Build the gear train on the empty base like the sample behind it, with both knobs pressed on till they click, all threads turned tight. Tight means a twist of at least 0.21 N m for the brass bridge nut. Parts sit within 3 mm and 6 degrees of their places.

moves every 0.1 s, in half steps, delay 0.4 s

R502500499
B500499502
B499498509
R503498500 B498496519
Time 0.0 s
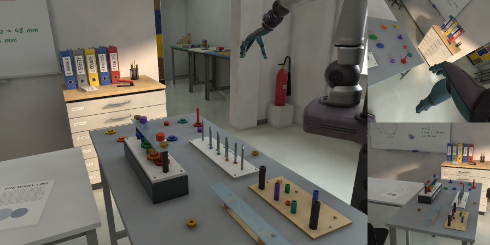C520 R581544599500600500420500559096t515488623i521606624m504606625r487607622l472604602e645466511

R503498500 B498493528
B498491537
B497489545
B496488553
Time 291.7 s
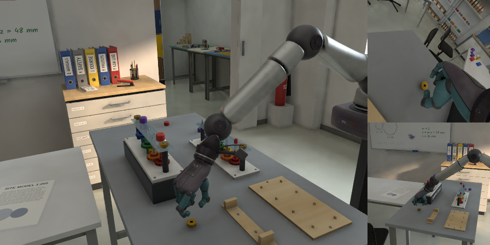C520 R503622412500600500428500430022t516521606i517573608m506543574r490540566l479539559e586519465

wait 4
R500498503
hold
hold
hold
R493518501499500498500
R484540500
R486558502
R491558502t501506500i501494500
R498542501500500500500t501512500i501488500
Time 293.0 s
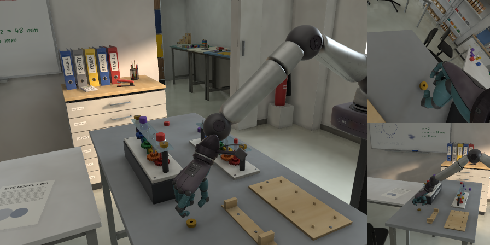C520 R502622413500600500428500430022t516521606i517573608m506543574r490540566l479539559e585520465

Ri501488500
R501506502i500495500
Rt500497499i501498498
Rt501503496i502492495m500500498r500500498l500501498
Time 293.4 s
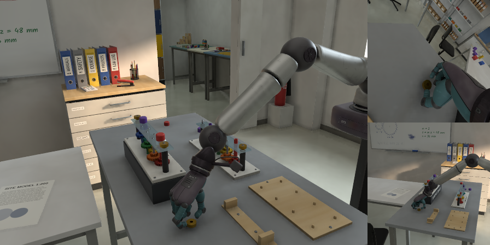C520 R500632413501600500428500430014t517526606i517568608m506543574r490540566l479539559e582529465

Rt501509494i503487492m500500497r500500497l500500497
Rt501512495i502488494m500500497l501500497
Rt501514495i502485494m500500497r500500497l501501497
Rm500500497r500500497l501501498
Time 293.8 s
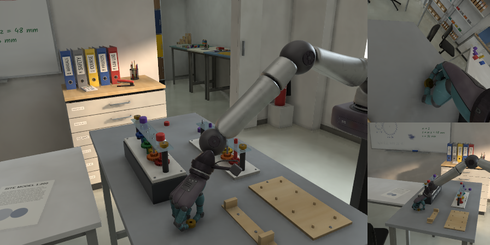C520 R500633412501600500428500430012t517527606i518564607m506543574r490540565l479539559e582529465

R501494502i503484493m500500497l500500498
R501474502i503484492m500500497r500500497l500500498
R504450505
R513430515i503484491m500500497r500501497l500501498
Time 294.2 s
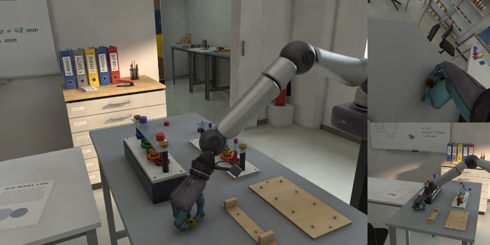C520 R500633412500600500428500430010t518529605i518564608m506543569r490540561l479540555e582529465

R525426533
R543436558
R559448576m500501498r499501499l500501499
R570458590
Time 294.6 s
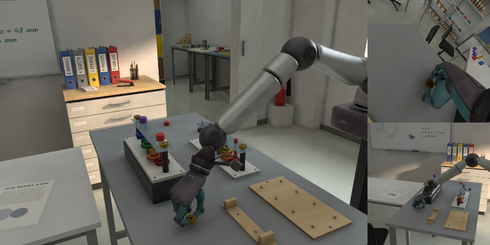C520 R500626413500600500428500430009t518529606i517564608m507543566r490540559l479540553e584524465

R573462593
R568466587m500501499r500501499
R559472573
R539482546
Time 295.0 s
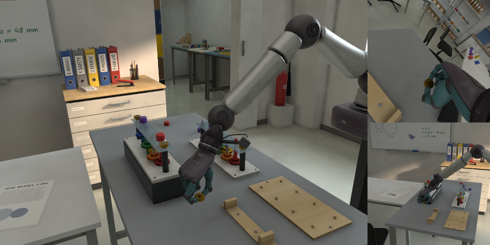C520 R510616425500600500428500431010t518529606i518564608m506544564r490542557l478541552e588508477

R518490521
hold
hold
hold
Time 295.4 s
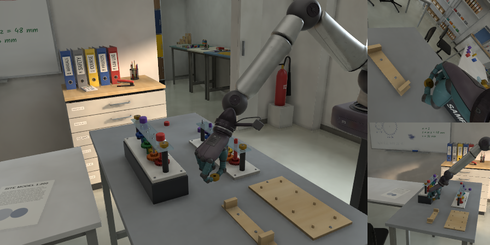C520 R520611439500600500428500431010t518529606i518564608m506545563r490542556l478541551e594498490

B499495500
B498485500
B496474500
B494464500
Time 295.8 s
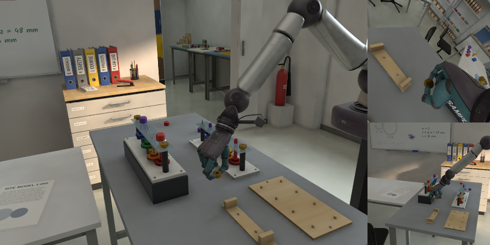C520 R520611439501600500428500430010t518529606i518564608m506545563r490542556l478541551e594498490

B492455500
B491447500
B490441500
B489437500
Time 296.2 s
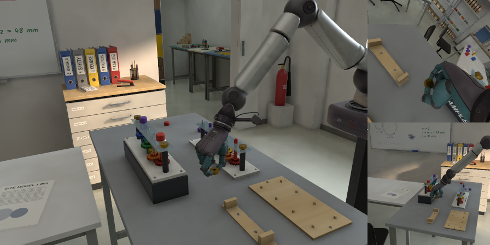C520 R518611448500600500428500430010t518529606i518564608m506545563r490542556l478541551e591498500

B489434500
B489433499
B489434499
B489437500
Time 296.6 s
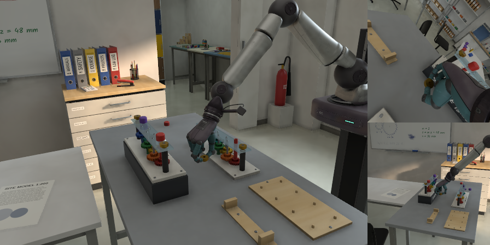C520 R511611473501600500428500430010t518529606i518564608m506545563r490542556l478541551e584498524

B490441500
B491447500
B492454500
B494463500
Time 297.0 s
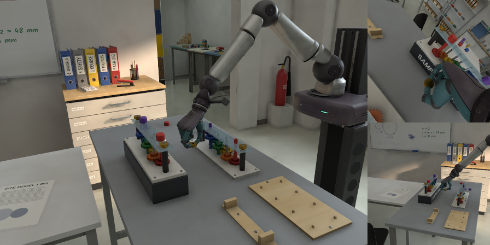C520 R502611501501600500428500430010t518529606i518564608m506545563r490542556l478541551e576498552

Rt500512496i503483490r500501499 B496473500
B497483500
hold
R504498499
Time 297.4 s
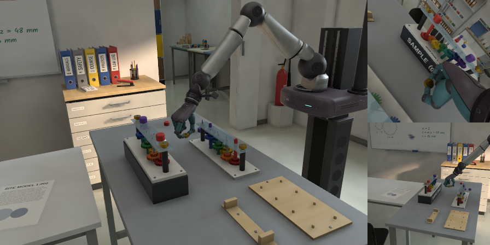C520 R497611521501600499428500430010t518529606i518564608m506545563r490542556l478541551e570498572

hold
hold
hold
hold
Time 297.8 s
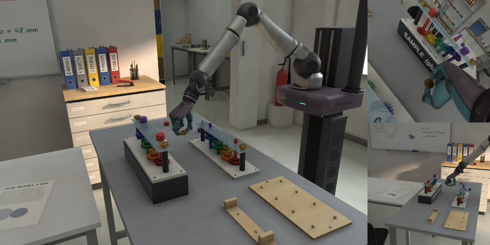C520 R496611525501600500428500430011t517529606i518564608m506545563r490543556l478541551e569498576

hold
hold
R513490515500492500500
R526480531500482500500
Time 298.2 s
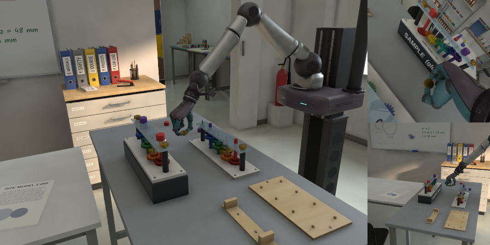C520 R496611525501600500428500430011t517529606i518564608m506545563r490543556l478541551e569498576

R541466552500472500500
R550458565500464500500
R555454572500460500500
R556454573498458501500
R558458572500458500500
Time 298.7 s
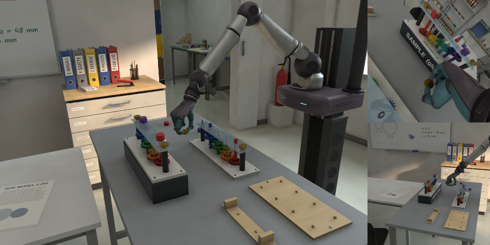C520 R498609528500600500433500426011t517529606i518564608m506545563r490543556l478541551e571496583

R555462569500460500500
R548480557500466500500
R536502543499474498500
R522524526499484498500
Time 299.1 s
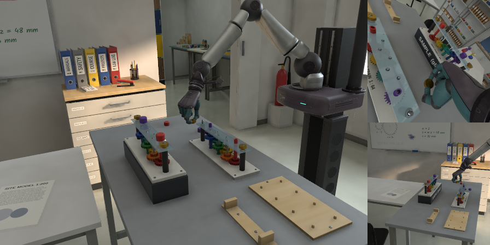C520 R508601541500600500453500412011t517529606i518564608m506545563r490543556l478541551e579491598

R512534514
R505526503
hold
R501502502
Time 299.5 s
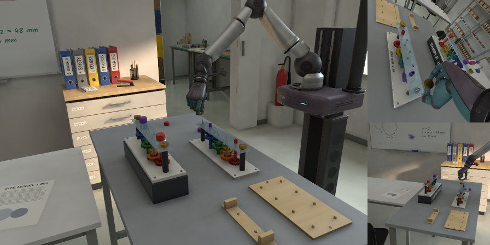C520 R515599550500600500471500404011t517529606i518564608m506545563r490543556l478541551e582491605

hold
hold
hold
hold
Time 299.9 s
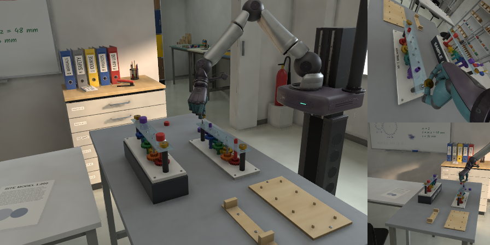C520 R516603551500600500473500404011t517529606i518564608m506545563r490543556l478541551e580493607

hold
R503500500
R506502500
R506506500
R504508502
R503510500
R503512500
R503512500
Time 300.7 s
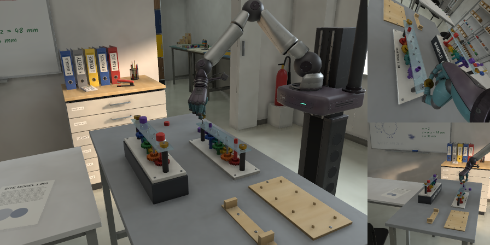C520 R516604551500600500473500404011t517529606i518564608m506545563r490543556l478541551e580493607

R503514500
R503512500
R503512500
hold
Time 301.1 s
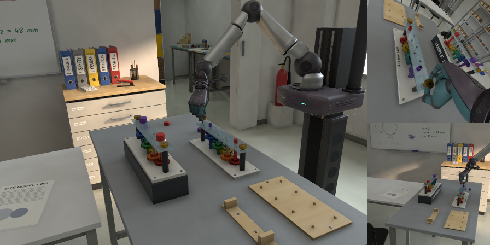C520 R516606551500600500473500404011t517529606i518564608m506545563r490543556l478541551e579495607

hold
R503498500
hold
hold
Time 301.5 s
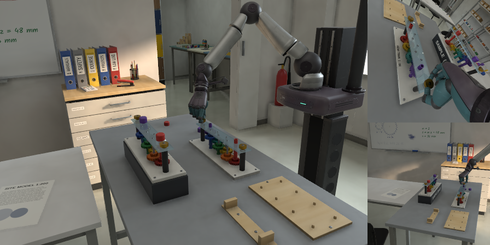C520 R516608551500600499473499404011t517528607i518564608m506545563r490543556l478541551e578496608

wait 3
R504498502500516500500
R504498502500530500500
R505498503500542500500t502514494i503484490
R504498505501544502500
R504498505500546500500
R505498503500546500500
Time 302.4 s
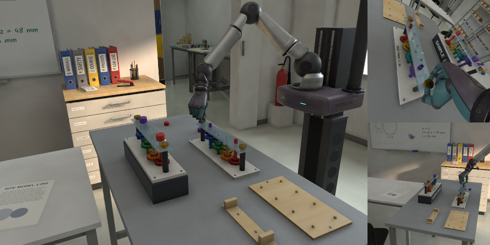C520 R516608551500600499468499405011t517528607i518564608m506545563r490543556l478541551e579495608

R505498503500546500500
R505498503502544499500
R505498503502544499500
R505498503500542500500t501510496i503487493
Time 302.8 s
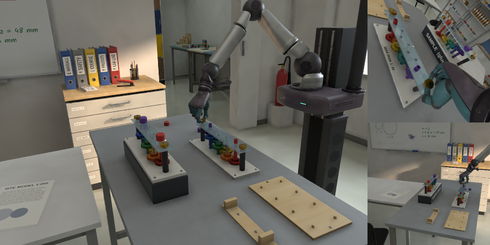C520 R516608551500600499444499417011t517528607i518564608m506545563r490543556l478541551e582491606

R506500500501530502500t500503499i501495498
R504502499t500499500i500501500
R495502491502506499500t500496500i499503500
R485502482t500494500i499505500
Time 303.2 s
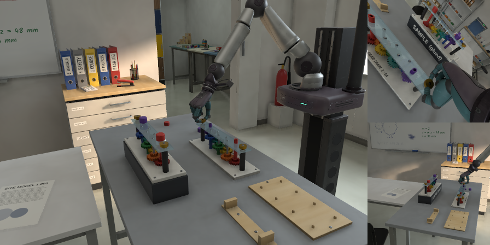C520 R516608552500600500423500436011t518528607i518564608m506545563r490543556l478541551e584488601

R488500461500500500500t500494500i499506500m500499505r500498504l500499502
R503498451t499497499i499504500m500499506r500499504l500498505
R539498478m500500506r500498507l500499504
R566498523m500500506r500500504
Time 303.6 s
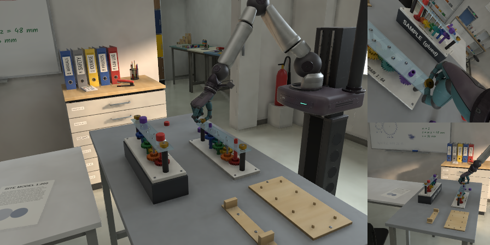C520 R516608551500600500417500444015t517526607i518566608m506545563r490543556l478541551e583487597

R546498552t500502499m500500505r500500504l501500502
R501498554t500502500m500499504r500500502l500500502
R472500554i500499499r500500502
R462500561m500500501r500500502l500500502
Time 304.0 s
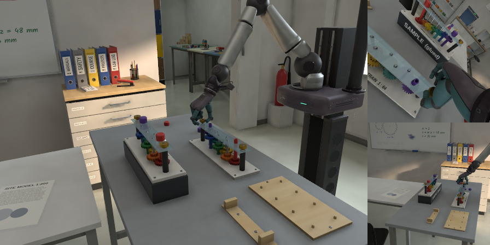C520 R519609546500600500417500444022t516521607i517571608m506544569r490541561l478540555e584486597

R441500536t500501500i499495499r500500502
R433500488i500490498r500499501
R459500451r500499501
R503500445i500499500l501499501
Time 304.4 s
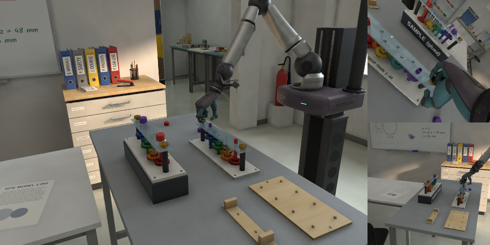C520 R520608553500600500418500442023t516522606i518578609m506543574r490541564l478540557e586487603

R532498445i500501500
R539498444t504501500
R561498467t509501499
R579498501t513504498
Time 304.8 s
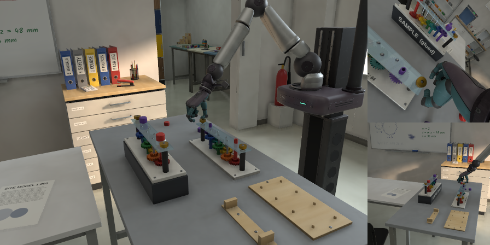C520 R511609553500600500417500444019t516523606i517569607m506544574r490540566l478540559e582488597

R543500539
R498500554t500501500
R472500557
R466500560t497499500
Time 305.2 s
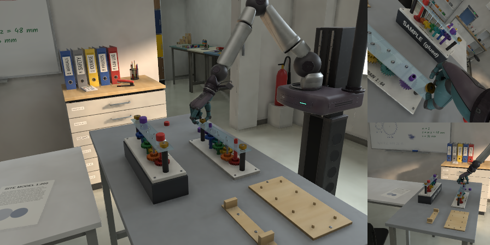C520 R519608547500600500418500443020t516522607i517570607m506544574r490540566l479539560e584486598

R441500536
R433500491i499491498
R459498454
R505498446i500499500
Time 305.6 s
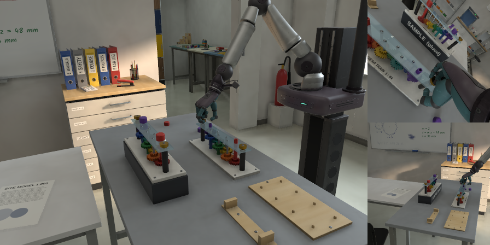C520 R521608553500600500419500442021t518524606i518576608m506544574r490540566l479539560e586487603

R532498445i500501500
R541498443t504501501
R561498467t509502500
R577498501t512504499
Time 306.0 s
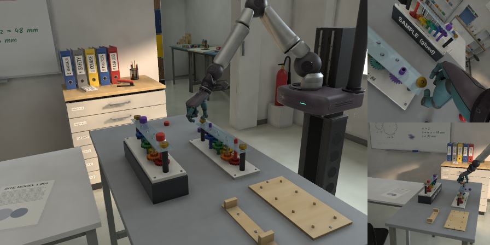C520 R511609553500600500417501444019t516523606i517570607m506544574r490540566l479539560e581488597

R543500542
R499500555t500501499
R472500557t498500500
R466500560
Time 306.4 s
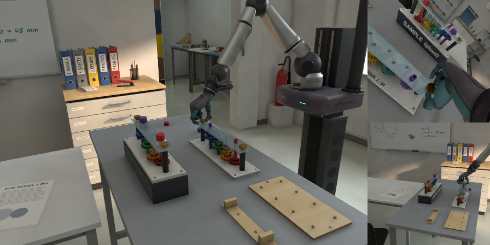C520 R519608546500600500418500443020t517522607i517571607m506544574r490540566l479539560e584486597

R441500536i499497500
R428500492i499491499e462512448
R438498466e463510437
R467498473i500499500e479504460
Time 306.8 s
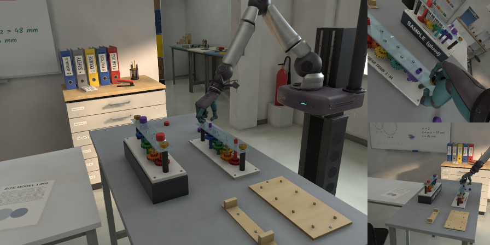C520 R520608553500600500418500442021t518524606i518577608m506544574r490540566l479539560e586487603

Re497502490
hold
hold
R521500488
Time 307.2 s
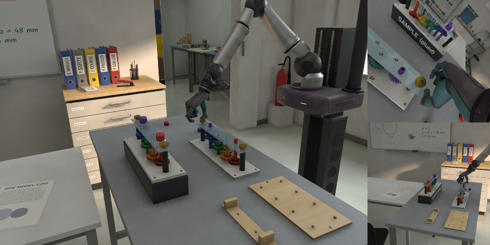C520 R509609554501600500418501443018t517523606i517570608m506544574r490540566l479539560e580489596

R541500471
R543498451
R542498441
R563500466t509501500
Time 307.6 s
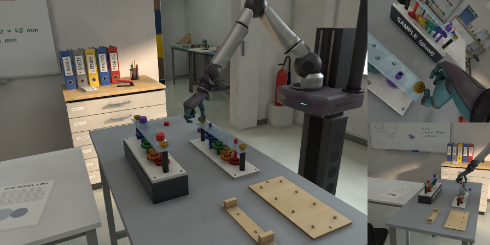C520 R509609553500600500417500444018t517524606i517570608m506544574r490540566l479539560e581489596

R578500500t513503498
R543500539
R498498554t500501499
R472498557t498500500
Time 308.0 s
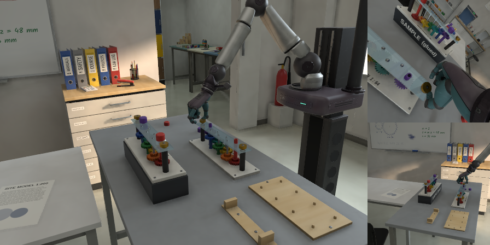C520 R516609549500600500417500444023t509519608i517570608m506544574r490540566l479539560e583487596

R465500561
R440500537
R431502490t499500500i499491498
R460498452
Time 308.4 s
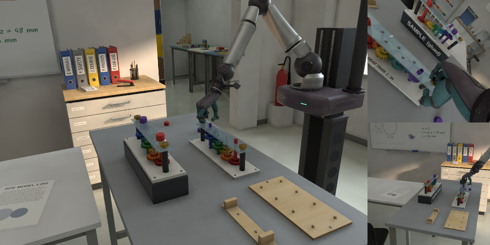C520 R522609551500600500418500442019t519524606i518571608m506544574r490540566l479539560e586487602

R506498445i500499500
R533498446i500501500
R538498442i500501500
R560498468t508502500
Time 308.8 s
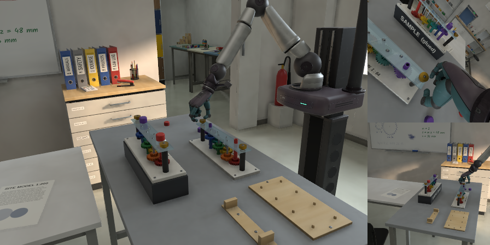C520 R511609555500600500417500444019t517523606i517570608m506544574r490540566l479539560e581489598

R575498502t511504498
R543500542
R498500554t500501500
R474500556t498500500
